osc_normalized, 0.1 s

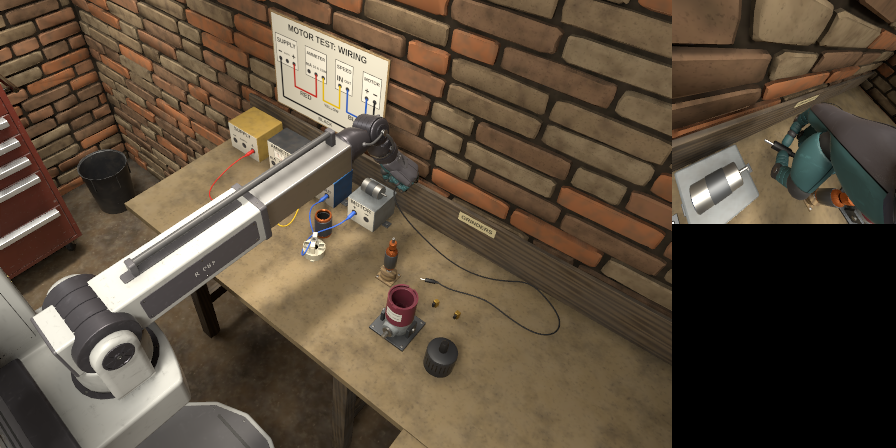R 842 -62 1037, 6 23 -97, 55 -82 -15, 0, tips 18 37 104, 20 57 104, 7 32 71, -8 28 65, -17 31 57. Base. Camera -5 -612 1957, 50 46 -74, 68 -73 1

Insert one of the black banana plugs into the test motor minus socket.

[-0.131, 0.070, -0.031, 0.022, 0.014, -0.098, 1.00, 0.000, 0.000, 0.000, 0.000, 0.000, 0.000, 0.000, 0.000, 0.000, 0.000, 0.000, 0.000, 0.000, 0.000, 0.000, 0.000, 0.000, 0.000]
